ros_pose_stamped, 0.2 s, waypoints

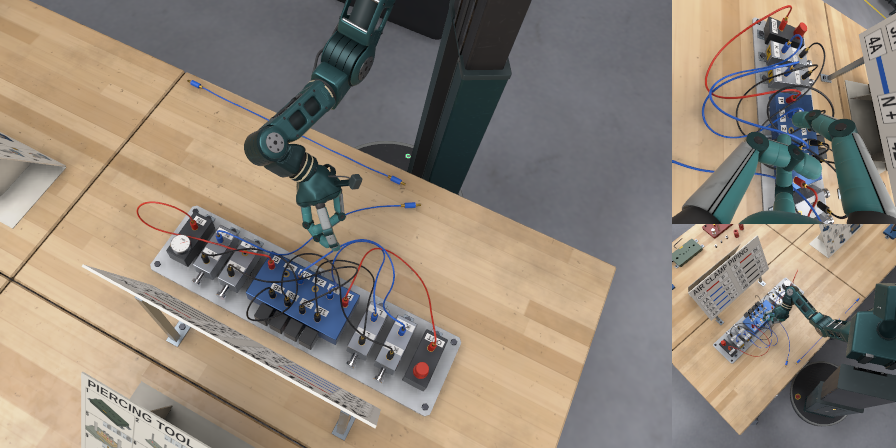R 231 477 161, -29 66 -69, 85 51 13, 30, tips 0 30 107, 18 10 152, -17 10 152. Base. Camera 272 968 1233, -4 -44 -90, -100 4 2
pose: {position: {x: 0.2307, y: 0.4767, z: 0.1607}, orientation: {x: -0.431, y: -0.812, z: -0.244, w: 0.308}}
gripper: {position: 0.0303}
thumb: {thumb_x: 0.0000, thumb_y: 0.0300, thumb_z: 0.1068}
index: {index_x: 0.0176, index_y: 0.0101, index_z: 0.1521}
middle: {middle_x: -0.0174, middle_y: 0.0100, middle_z: 0.1522}
base: {forward: 0.0000, left: 0.0000, turn_left: 0.000}

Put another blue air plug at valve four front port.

pose: {position: {x: 0.1836, y: 0.4534, z: 0.1364}, orientation: {x: -0.521, y: -0.780, z: -0.137, w: 0.317}}
gripper: {position: 0.0297}
thumb: {thumb_x: 0.0000, thumb_y: 0.0294, thumb_z: 0.1062}
index: {index_x: 0.0175, index_y: 0.0101, index_z: 0.1521}
middle: {middle_x: -0.0174, middle_y: 0.0099, middle_z: 0.1523}
